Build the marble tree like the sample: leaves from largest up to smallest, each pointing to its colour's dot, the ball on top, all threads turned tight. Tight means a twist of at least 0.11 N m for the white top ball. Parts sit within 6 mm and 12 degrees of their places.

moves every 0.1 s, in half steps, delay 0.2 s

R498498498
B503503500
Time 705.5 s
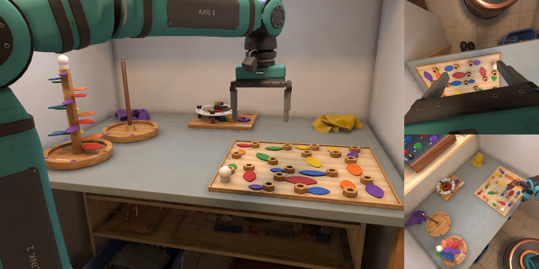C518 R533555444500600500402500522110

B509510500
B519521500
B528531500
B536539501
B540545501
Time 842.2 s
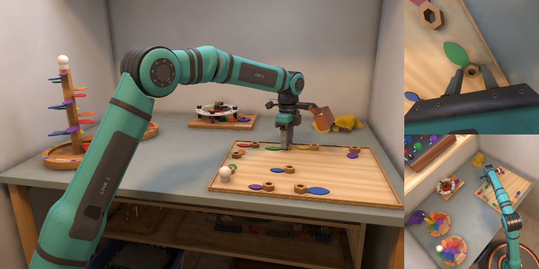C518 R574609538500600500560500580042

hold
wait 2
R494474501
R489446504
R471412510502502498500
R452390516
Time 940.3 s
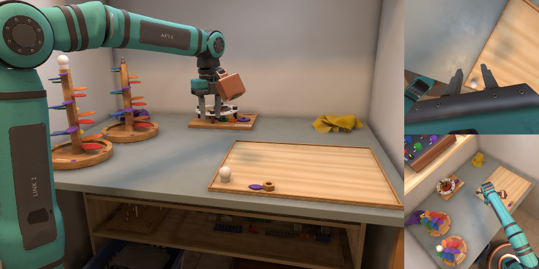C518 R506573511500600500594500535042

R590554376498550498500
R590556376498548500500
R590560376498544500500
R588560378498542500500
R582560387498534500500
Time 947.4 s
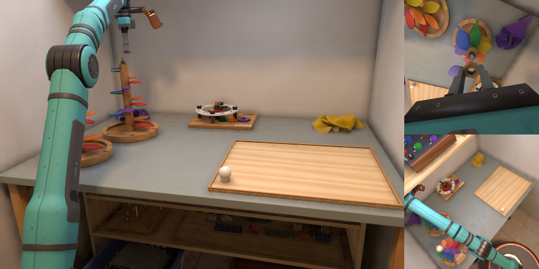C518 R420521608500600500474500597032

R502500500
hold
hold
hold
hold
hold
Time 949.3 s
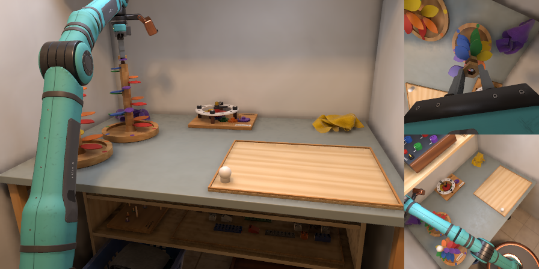C518 R415528607500600500473500596032

R501510496
R501504496502500500510
R501502496
hold
hold
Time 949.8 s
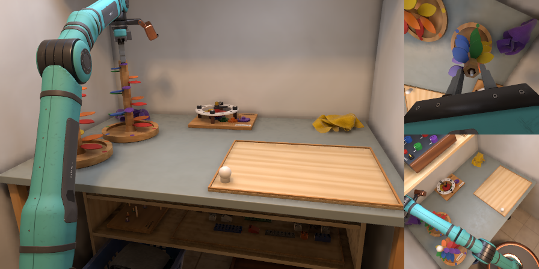C518 R415532607500600500473500596042

hold
hold
R522488503
R546482506498500500500
R576486488
R596500461498498500510
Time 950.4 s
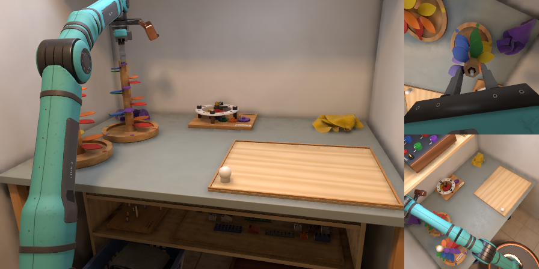C518 R416532607500600501473499596042

R605514422500494500500
R604526398502492498500
R597540382502490498500
R593546375500490498500
R591550372500488500500
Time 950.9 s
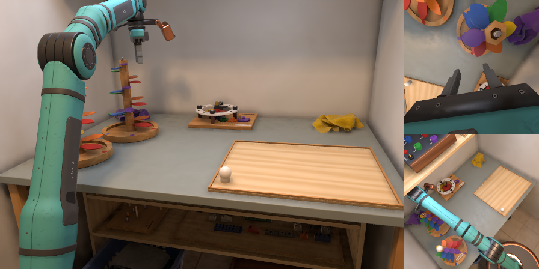C518 R436534596500600500470500596052

R589552372500486500500
R587552371500486498500
R585552371500486498500
R583552371500486498500
R583554373500484498500
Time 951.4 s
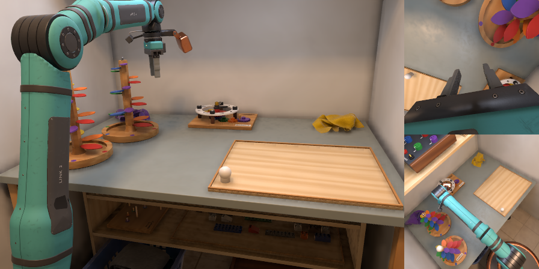C518 R455545570500600500462500592052

R581556372498484498500
R581556372498484498500
R579556370498484500500
R579556370500484500500
R577558369500484500500
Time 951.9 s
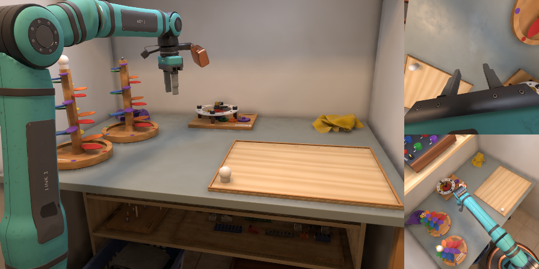C518 R472557544500600500452500587052

R577558371500484498500
R577558371500486498500
R577560371498486498500
R577562371498486498500
R577564371498486498500
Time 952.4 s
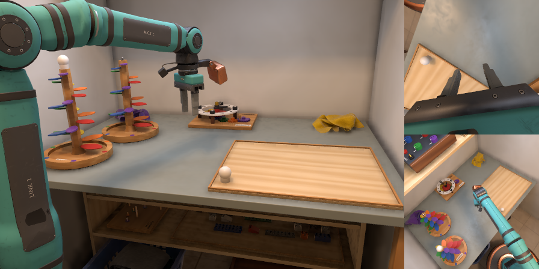C518 R489570517500600501442499581052

R575566373500488498500
R572566374500490500500
R568568384498492500500
R562564395498492498500
R549556416498494498500
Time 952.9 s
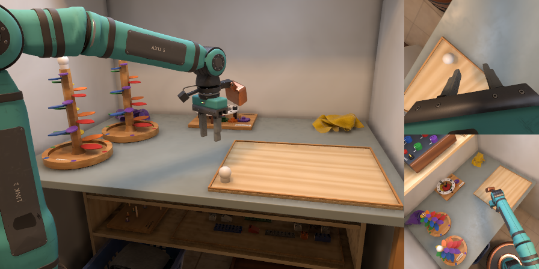C518 R505584491500600501435499576052

R533546440
R520532465
R510520484
R504508493
hold
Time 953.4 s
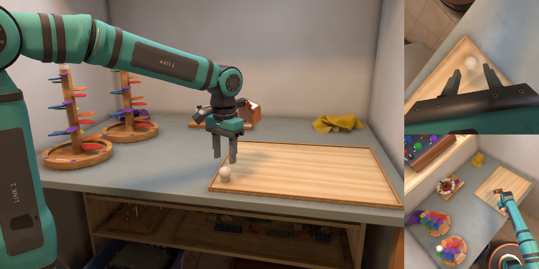C518 R514595477500600501432500574052

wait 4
R496498501
hold
hold
R496496499
hold
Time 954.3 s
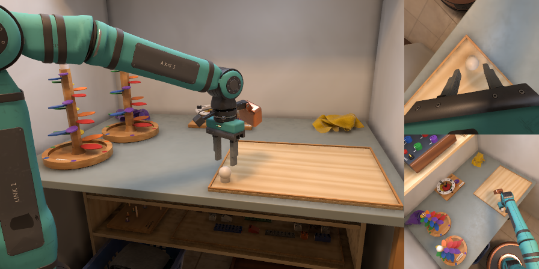C518 R514596477500600500433500574052

hold
R497516497
R495534497
R495550497
R495552497
R498544498
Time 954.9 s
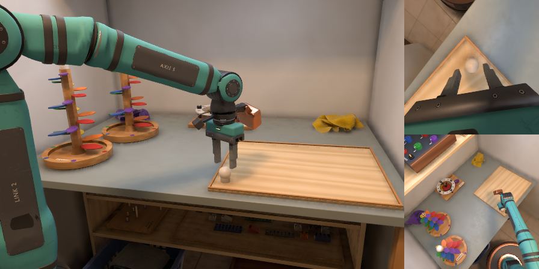C518 R513599477500600500433500574052

R498532498
hold
R496504499500500500479
hold
hold
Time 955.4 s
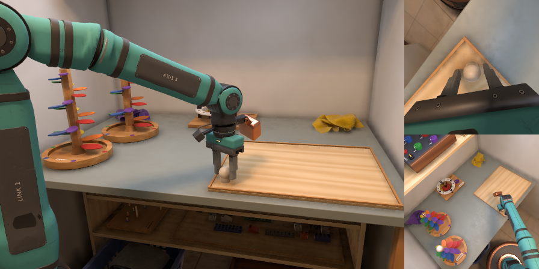C518 R513607476500600500433500574052

hold
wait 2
R493476505
R486452515500498500500
R470422536500488500500
R453406555500476500500
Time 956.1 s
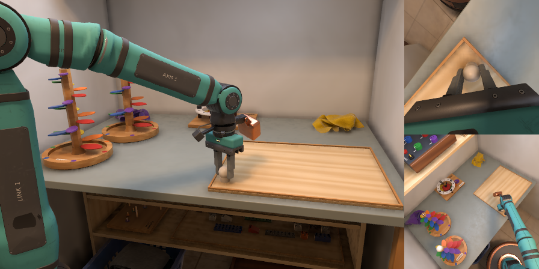C518 R513606477500600500433500574036

R436398576500458500500
R425396590500444500500
R417398599502430500500
R412402604502422502500
R411406608502414502500
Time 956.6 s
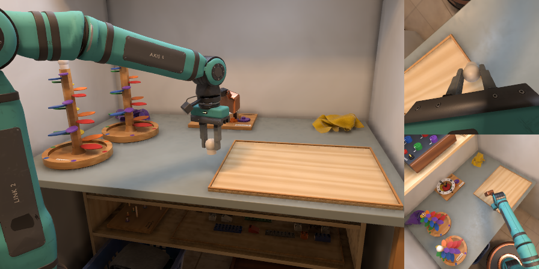C518 R502586490501600500416501555036

R411410610500408502500
R408414611500402502500
R408416611500398502500
R408416613502392502500
R408418613502390502500
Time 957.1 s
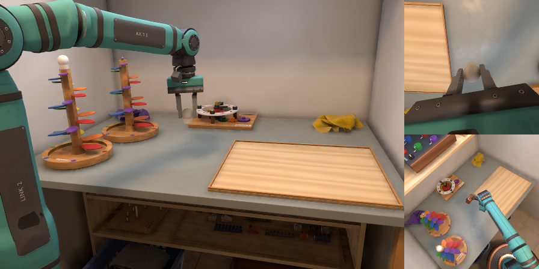C518 R484568513501600500400501494036

R406420615502388502500
R406424615500386502500
R403424616500386502500
R405426617500386502500
R405428617500388502500
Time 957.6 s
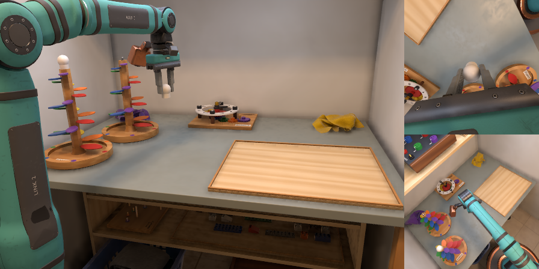C518 R465551536500600500435500424036

R405430617500390500500
R403432618500392500500
R403432618502396500500
R402434620500400502500
R402438620500406502500
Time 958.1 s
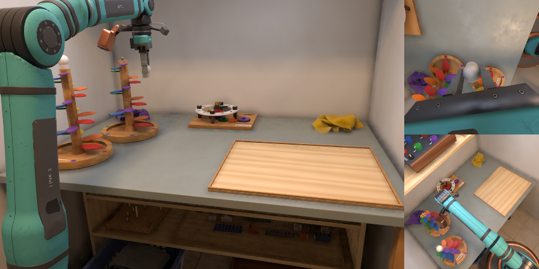C518 R445537561501600500508500400036

R402442622500412502500
R402446620500420500500
R408452615502430500500
R416460607502442500500
R432474586502458500500
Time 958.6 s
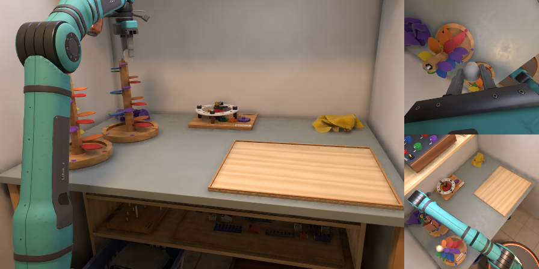C518 R425524586500600499567499426036

R456486554500476500500
R480494524
hold
hold
hold
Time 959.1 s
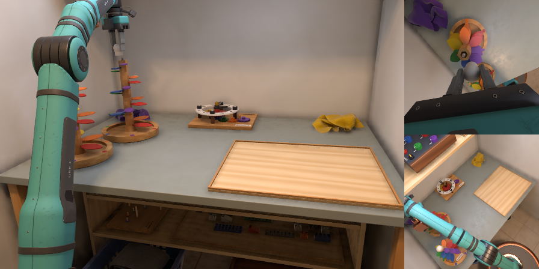C518 R414520600500600500582499443036

hold
R500498498
R503498497
hold
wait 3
R495498505502518500500
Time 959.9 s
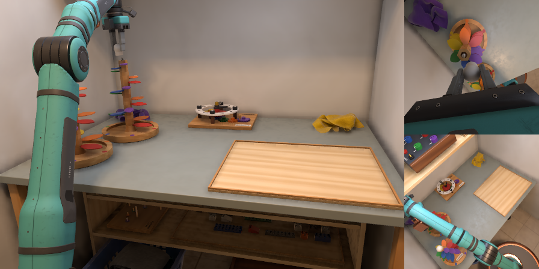C518 R414520600500600500582500443036

R487496512502536502500
R482496517502550502500
R482496517500550502500
R487498514500540500500
R492498509500528500500
hold
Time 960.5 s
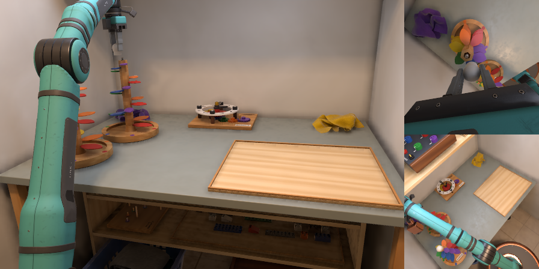C518 R411520602499600500567501426036

R498496500
R500496498500502500500
hold
hold
hold
